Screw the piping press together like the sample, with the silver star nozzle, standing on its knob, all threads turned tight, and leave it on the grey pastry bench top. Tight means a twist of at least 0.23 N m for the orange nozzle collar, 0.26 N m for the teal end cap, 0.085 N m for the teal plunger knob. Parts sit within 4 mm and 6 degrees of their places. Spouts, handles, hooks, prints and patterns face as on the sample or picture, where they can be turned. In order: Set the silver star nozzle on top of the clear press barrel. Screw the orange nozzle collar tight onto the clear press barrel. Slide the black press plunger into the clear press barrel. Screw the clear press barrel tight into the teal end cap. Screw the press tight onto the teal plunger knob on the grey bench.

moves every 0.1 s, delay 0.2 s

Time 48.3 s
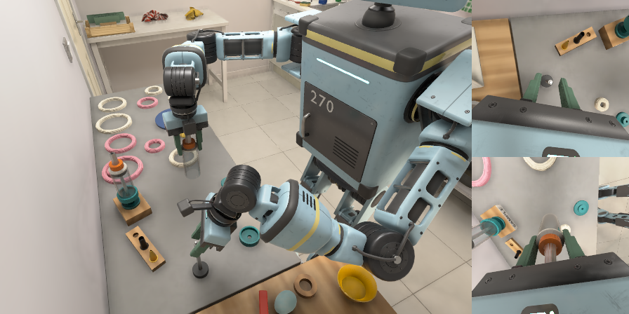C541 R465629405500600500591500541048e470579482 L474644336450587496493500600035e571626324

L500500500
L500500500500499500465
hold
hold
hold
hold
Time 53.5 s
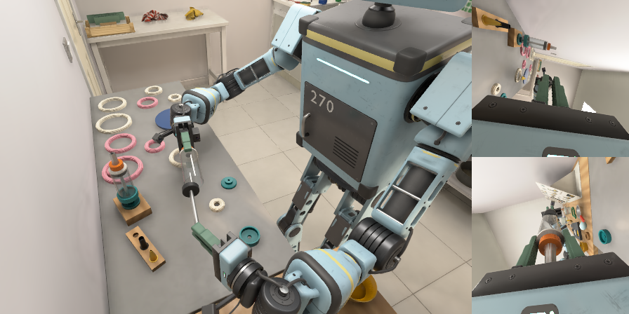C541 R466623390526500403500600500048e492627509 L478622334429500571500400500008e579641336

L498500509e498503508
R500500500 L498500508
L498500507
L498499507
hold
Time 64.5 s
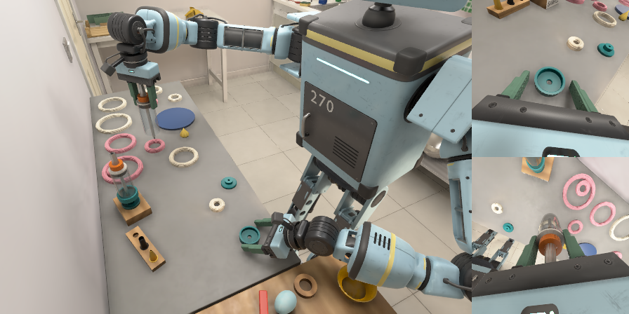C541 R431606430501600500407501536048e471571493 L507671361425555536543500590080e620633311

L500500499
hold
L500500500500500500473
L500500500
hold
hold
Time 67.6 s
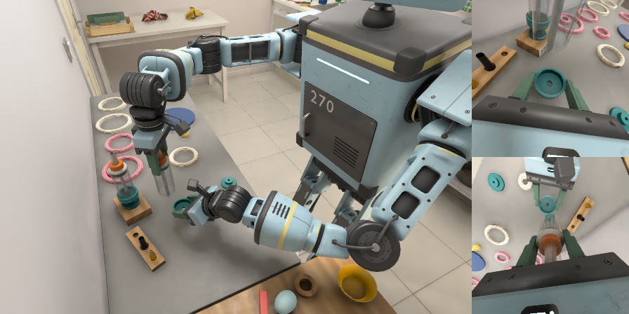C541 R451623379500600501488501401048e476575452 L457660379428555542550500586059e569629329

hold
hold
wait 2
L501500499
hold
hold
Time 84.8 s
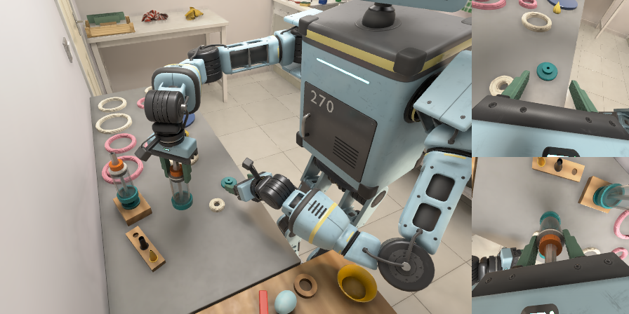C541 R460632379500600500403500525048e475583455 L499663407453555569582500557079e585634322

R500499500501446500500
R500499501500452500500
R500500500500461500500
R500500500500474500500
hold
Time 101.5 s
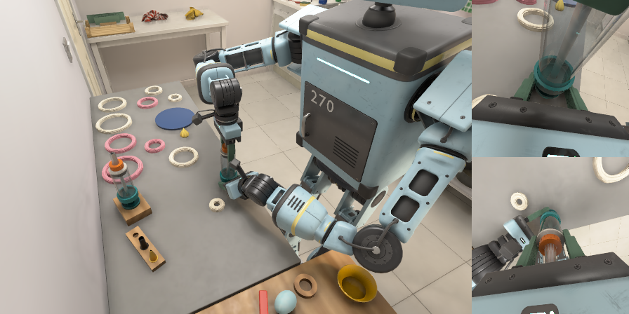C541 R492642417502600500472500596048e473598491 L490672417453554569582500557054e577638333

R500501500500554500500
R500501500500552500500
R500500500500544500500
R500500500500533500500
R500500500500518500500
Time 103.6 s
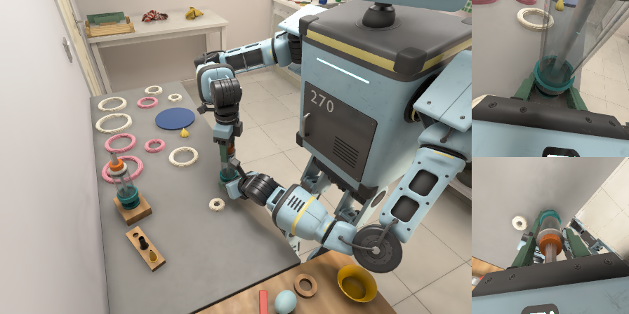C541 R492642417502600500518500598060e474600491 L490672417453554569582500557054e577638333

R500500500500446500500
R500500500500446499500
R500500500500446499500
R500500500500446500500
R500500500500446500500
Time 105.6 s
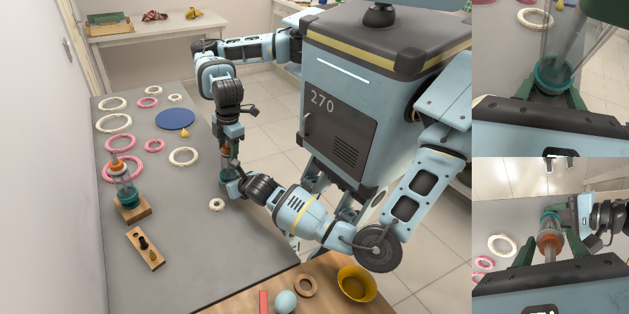C541 R492642416499600499564500423060e472589491 L490672417453554569582500557054e577638333

R500500501500456500500
R500500501500467500500
R500500500500482500500
hold
hold
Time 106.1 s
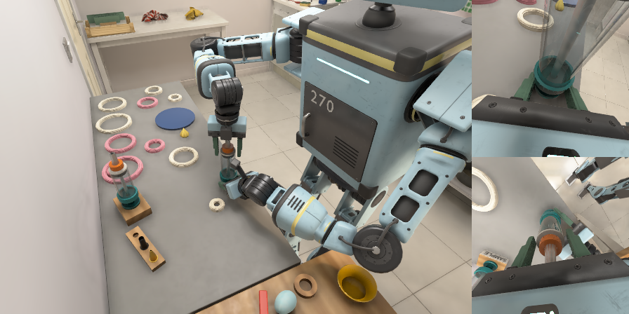C541 R492642417501600499600499498060e471588492 L490672417453554569582500557054e577638333

R500500500500500500481
hold
hold
hold
R500500500500502500500
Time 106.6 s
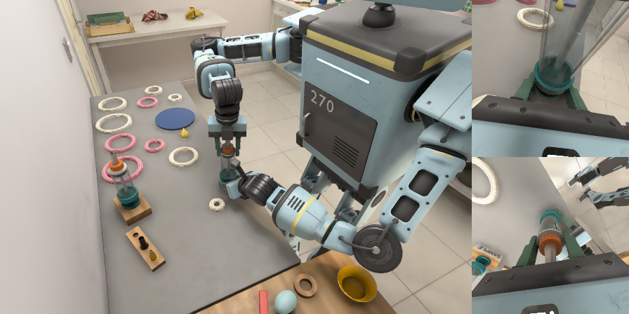C541 R492642417501600499600499503048e471587492 L490672417453554569582500557054e577638333

R500500500500513500500
R500501500500525500500e500499499
R500502500500538500500
R500502500500548500500
R500503500500553500500
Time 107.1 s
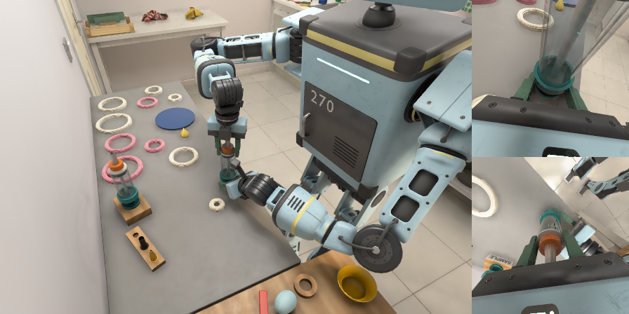C541 R492642417500600499597500477048e471587492 L490672417453554569582500557054e577638333

R500503500500554500500
R500503500500554500500
R500503500500555499500e500504498
R500503500500555499500
R500503500500554500500
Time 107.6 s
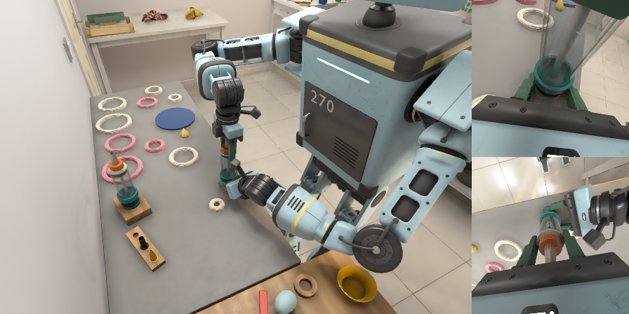C541 R492642417499600500535500406048e472590492 L490672417453554569583500556054e577638333

R500503499500554500500
R500503500500554500500
R500503500499554500500 L500500500500500500500
R500503500500554500500
R500503499500555500500
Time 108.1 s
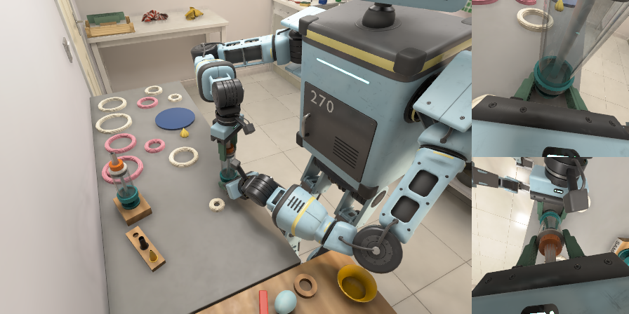C541 R492642417500600501440501420048e472592490 L490672417453554569583500556054e577638332

R499503500500555500500e501504501
R499504500500555500500
R500504500500554500500
R500505500500554500500
R500505500500554500500
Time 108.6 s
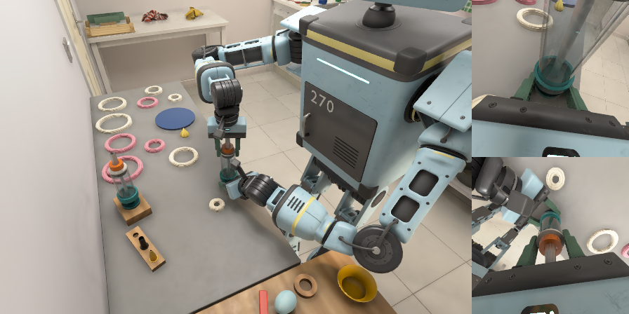C541 R492642417501600502400501508048e472595490 L490672417453554570583500556054e577638332

R500506500500555500500
R500507500500555500500
R500507500500555500500
R500507500500554500500e502507501
R500508500500555499500e502507502
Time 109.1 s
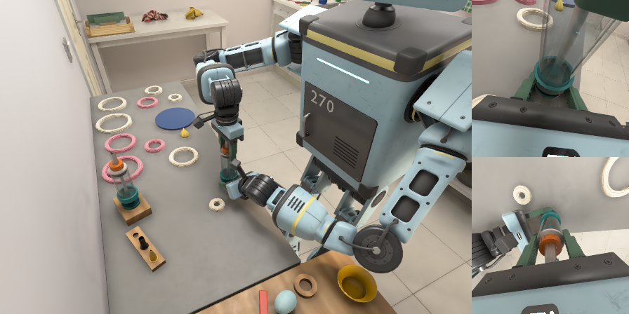C541 R492642417502600500454500589048e473598491 L490672417453554569583500556054e577638332

R500507500500555499500
R500507499500555500500
R500507500500553500500
R500507500500545500500
R500507500500534500500
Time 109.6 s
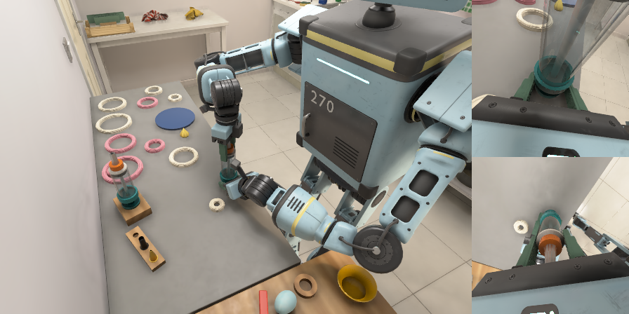C541 R492642417502600500549500587048e474602491 L490672417453554570583500556054e577638332

R500507499500520500500
hold
hold
hold
R500505500
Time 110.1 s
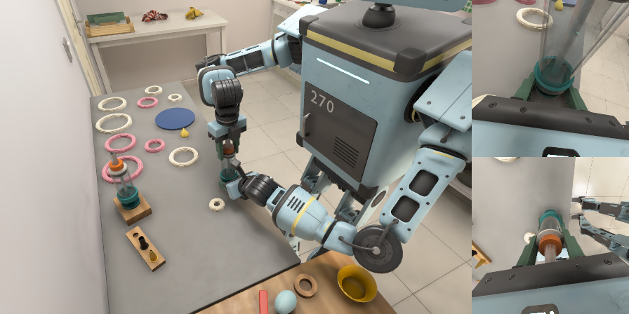C541 R492642417501600499580500560048e475604491 L490672417453554570583500556054e577638332

R500503500
R500501500500499500500
R500499500
hold
R500499500500499499500
hold
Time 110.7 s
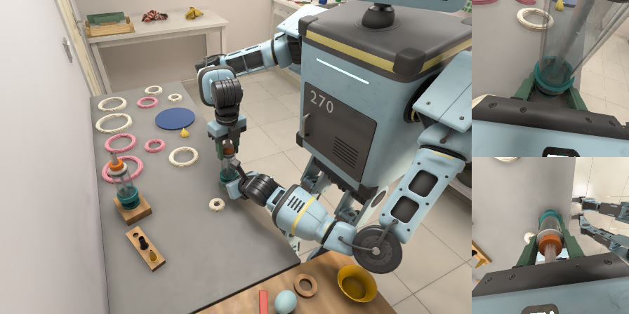C541 R492642417501600499580500561048e475604491 L490672417453554569583500556054e577638332

hold
R501500500500499500527 L500500500500500500526
hold
R500500500
hold
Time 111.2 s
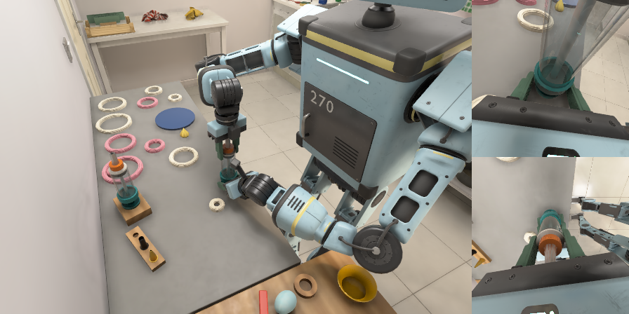C541 R492642417501600499579500561056e475604491 L490672417453554569582500557068e577638332

R500500500 L501501499
R500495500e498493500 L503498496
R500488500e496485500 L507493490
R500477500e493474500 L512486482
R501467500e491465499 L518482475
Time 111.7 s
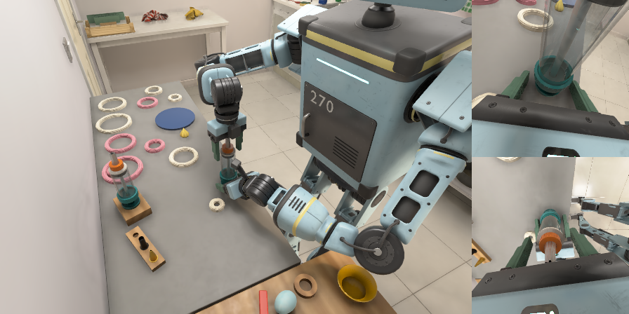C541 R492640417501600499579500562075e475603491 L491671416453554569582500557080e578638332

R500461500e492459499 L527482473
R499461503e494456503 L534483474
R495468516500501499500e499464518 L538486478
R491478530e504480533 L537490482
R487486537 L527493488
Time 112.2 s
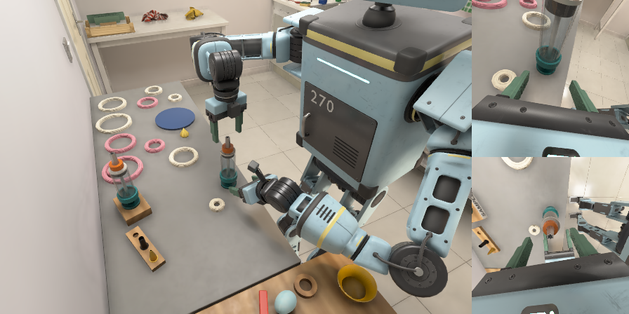C541 R492622418501600499579500562075e471584491 L505662403452554569582500557080e589633319

R487492536 L516495493
R490496527 L507498497
R494498516 L502500499
R498499507
hold
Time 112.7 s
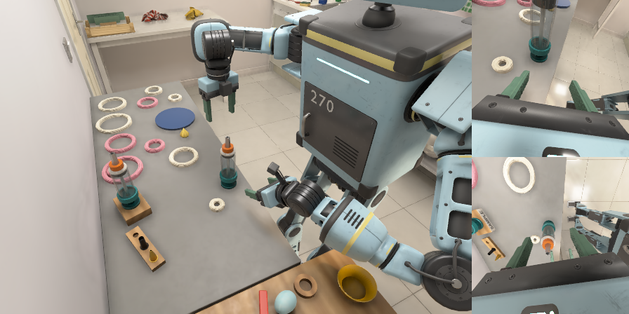C541 R486616434502600499579499561075e475578509 L515659398452554569582500557080e601630311

L500500500
hold
hold
hold
hold
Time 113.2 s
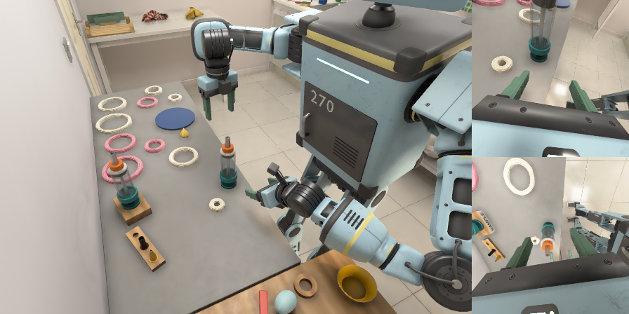C541 R486616435502600499579499561075e475578511 L515659398453554569583500556080e601630311

hold
hold
hold
hold
hold
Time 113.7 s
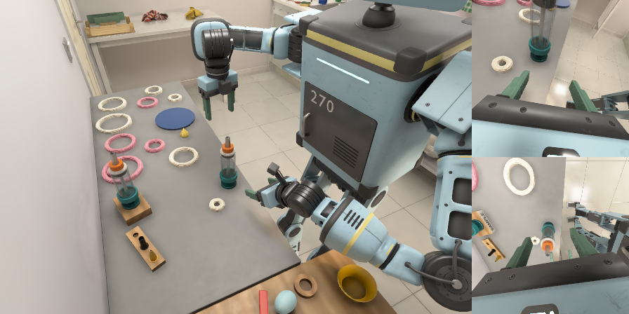C541 R486616435502600499579499561075e475578511 L515659398453554569583500556080e601630311

done
